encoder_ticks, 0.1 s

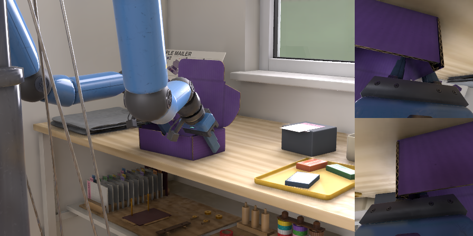R joints -18 9 83 -21 -61 37, 598 -120 796, 59 -14 -80, 23 97 1, 14. L joints -13 15 77 2 -54 2, 643 75 809, 59 -17 -79, 21 98 -5, 42. Torso joints 689. Base. Camera -773 -809 1166, 85 50 -18, 50 -86 -1
1844,2147,2993,1812,1358,2467,14,1896,2217,2922,2068,1429,2066,42,689,0,0,2048

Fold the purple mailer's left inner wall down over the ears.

1844,2144,2962,1795,1396,2486,11,1900,2224,2897,2048,1448,2060,42,688,0,0,2048
